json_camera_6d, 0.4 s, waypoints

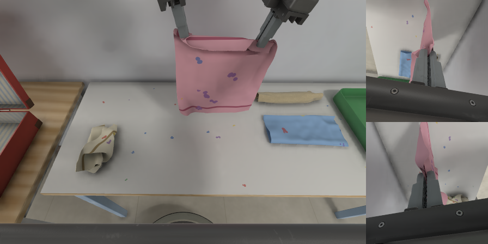R 193 -200 435, -19 53 83, 10 85 -52, 3. L 1 -209 403, 24 53 82, 1 -84 54, 2. Base. Head 0 55. Camera 567, 0 -57 -82
{"right": {"position": [0.193, -0.200, 0.435], "rotation": [0.977, 0.020, 0.214, 0.097, 0.847, -0.523], "gripper": 0.003}, "left": {"position": [0.001, -0.209, 0.403], "rotation": [-0.971, 0.121, 0.205, 0.009, -0.842, 0.539], "gripper": 0.002}, "base": [0.000, 0.000, 0.000], "head": [0.001, 0.961]}

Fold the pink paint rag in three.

{"right": {"position": [0.231, -0.221, 0.413], "rotation": [0.979, 0.110, 0.173, 0.000, 0.846, -0.534], "gripper": 0.004}, "left": {"position": [0.027, -0.237, 0.392], "rotation": [-0.979, 0.103, 0.177, 0.007, -0.847, 0.532], "gripper": 0.003}, "base": [0.000, 0.000, 0.000], "head": [0.002, 0.961]}
